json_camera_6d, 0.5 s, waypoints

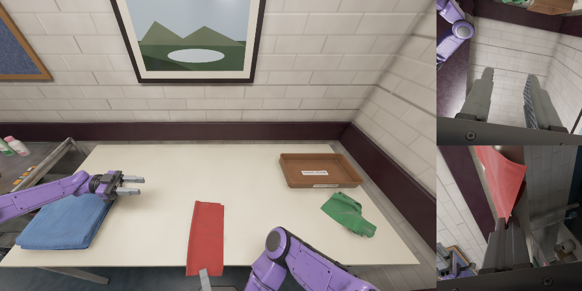R -55 479 581, -31 -46 83, 1 87 49, 2. L -297 150 581, 100 6 7, -1 -68 73, 38. Base. Head 0 43. Camera 757, 0 -73 -68
{"right": {"position": [-0.055, 0.479, 0.581], "rotation": [0.949, -0.161, 0.270, 0.008, 0.871, 0.492], "gripper": 0.002}, "left": {"position": [-0.297, 0.150, 0.581], "rotation": [-0.092, 0.729, 0.678, -0.009, -0.681, 0.732], "gripper": 0.038}, "base": [0.000, 0.000, 0.000], "head": [-0.001, 0.750]}

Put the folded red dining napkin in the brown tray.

{"right": {"position": [-0.055, 0.448, 0.564], "rotation": [0.942, -0.125, 0.311, 0.007, 0.935, 0.356], "gripper": 0.003}, "left": {"position": [-0.297, 0.150, 0.581], "rotation": [-0.092, 0.729, 0.678, -0.009, -0.681, 0.732], "gripper": 0.038}, "base": [-0.001, 0.000, -0.001], "head": [-0.002, 0.750]}
